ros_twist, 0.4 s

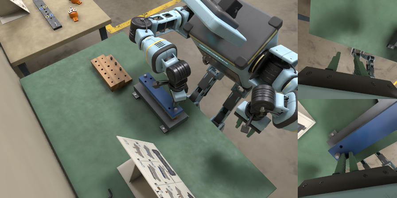R 460 46 130, 0 0 -100, -46 -89 0, 11. L 371 333 173, 0 1 -100, 0 -100 -1, 42. Base. Camera 916 437 1028, -35 -44 -82, -76 65 -3

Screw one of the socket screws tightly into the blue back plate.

right_twist: {linear: {x: 0.000, y: 0.000, z: -0.001}, angular: {x: -0.01, y: -0.02, z: -2.25}}
right_gripper: {position: 0.000}
left_twist: {linear: {x: 0.000, y: 0.000, z: 0.000}, angular: {x: 0.00, y: 0.00, z: 0.00}}
left_gripper: {position: 0.042}
cmd_vel: {linear: {x: 0.000, y: 0.000}, angular: {z: 0.000}}
